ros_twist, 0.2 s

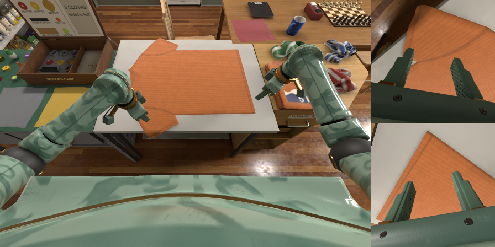R 517 -329 917, 20 10 -98, -74 67 -8, 56. L 411 174 919, 19 -8 -98, 77 64 10, 56. Base. Head 0 63. Camera 106 0 1430, 45 0 -89, 0 -100 0

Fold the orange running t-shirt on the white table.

right_twist: {linear: {x: 0.001, y: 0.005, z: -0.075}, angular: {x: 0.11, y: -0.10, z: -0.56}}
right_gripper: {position: 0.053}
left_twist: {linear: {x: 0.010, y: 0.001, z: -0.076}, angular: {x: -0.11, y: -0.13, z: 0.53}}
left_gripper: {position: 0.053}
cmd_vel: {linear: {x: 0.000, y: 0.000}, angular: {z: 0.00}}
head: {pan: 0.00, tilt: 0.00}
